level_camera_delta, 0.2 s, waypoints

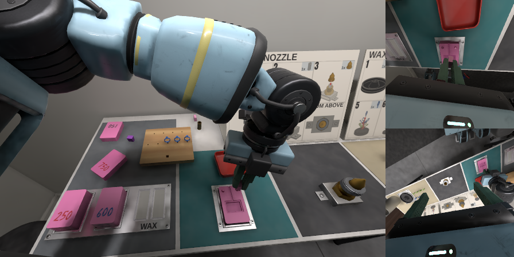R 328 9 53, 0 100 0, -100 0 10, 110. L 109 322 148, -11 97 -19, 98 7 -21, 9. Base. Head 6 45. Camera 409, 0 71 71, 100 0 0

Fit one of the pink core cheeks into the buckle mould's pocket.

R500500500500500500500 L506513480499473500498 B500500500 E495497
